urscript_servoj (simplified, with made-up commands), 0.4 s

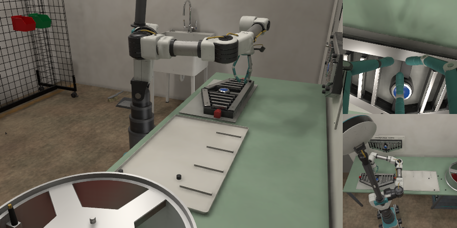R joints 97 20 -81 84 -91 99 10, 557 26 108, 2 1 -100, -59 -81 -1, 25, tips 0 -19 199, 16 9 199, -16 9 199. Torso joints 265. Base. Camera 349 -1563 611, -10 91 -41, 99 11 0
servoj([1.7008, 0.3513, -1.4146, 1.4706, -1.5866, 1.7219, 0.1817])
rq_move(219)
set_thumb([0.000, -0.019, 0.199])
set_index([0.016, 0.009, 0.199])
set_middle([-0.016, 0.009, 0.199])
set_torso([0.265])
set_base([0.000, 0.000, 0.0000])

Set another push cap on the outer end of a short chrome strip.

servoj([1.6726, 0.7345, -1.3785, 1.8043, -1.5482, 1.7538, 0.1522])
set_base([0.000, 0.000, -0.0003])
